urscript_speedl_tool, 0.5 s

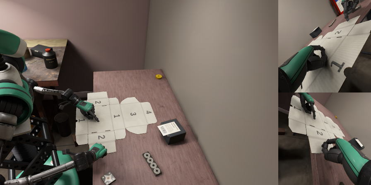R -164 930 595, 7 98 18, 36 -19 91, 0, tips 32 77 95, 31 89 126, 5 40 64, -10 38 58, -22 37 55. L -257 958 887, 34 93 -14, -88 36 31, 0, tips 33 -78 94, 28 -110 121, 5 -40 64, -10 -38 59, -22 -37 55. Base. Camera 1805, 4 63 78, 100 -6 0

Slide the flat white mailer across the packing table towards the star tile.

speedl(in_tool([-0.129, 0.080, 0.026, 0.06, -0.03, 0.19]), a=5) # right
rq_move(255) # right
set_thumb([0.000, 0.000, 0.000]) # right
set_index([-0.008, 0.026, -0.005]) # right
set_middle([0.000, 0.000, 0.000]) # right
set_ring([0.000, 0.000, 0.000]) # right
set_little([0.000, 0.000, 0.000]) # right
speedl(in_tool([0.000, 0.000, 0.000, 0.00, 0.00, 0.00]), a=5) # left
rq_move(255) # left
set_thumb([0.000, 0.000, 0.000]) # left
set_index([0.000, 0.000, 0.000]) # left
set_middle([0.000, 0.000, 0.000]) # left
set_ring([0.000, 0.000, 0.000]) # left
set_little([0.000, 0.000, 0.000]) # left
set_base([0.000, 0.000, 0.000])
